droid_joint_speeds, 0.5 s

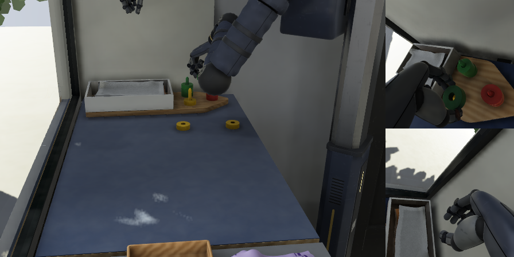R joints 93 -17 -84 49 57 -77 61, 623 195 1293, 1 0 -100, 99 13 0, 20, tips 15 29 124, 21 64 125, 4 65 125, -13 65 121, -28 66 109. L joints 24 24 -59 123 0 -99 64, 418 62 1064, -1 0 -100, -100 -6 1, 40, tips 15 -18 125, 24 -73 126, 7 -73 125, -10 -40 64, -21 -39 58. Torso joints 936. Base. Camera -416 1414 1544, 50 -77 -40, -84 -55 1

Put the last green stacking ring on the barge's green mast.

[0.00, 0.00, 0.00, 0.00, 0.00, 0.00, 0.00, 0.79, 0.000, 0.000, 0.000, 0.000, 0.000, 0.000, 0.000, 0.000, 0.000, 0.000, 0.000, 0.000, 0.000, 0.000, 0.000, 0.25, -0.18, 0.06, -0.44, 0.17, 0.22, -0.17, 0.61, 0.000, 0.004, 0.001, 0.000, 0.000, 0.000, 0.000, 0.000, 0.000, 0.000, 0.000, 0.002, 0.000, 0.000, 0.002, 0.000, 0.000, 0.000, 0.000]
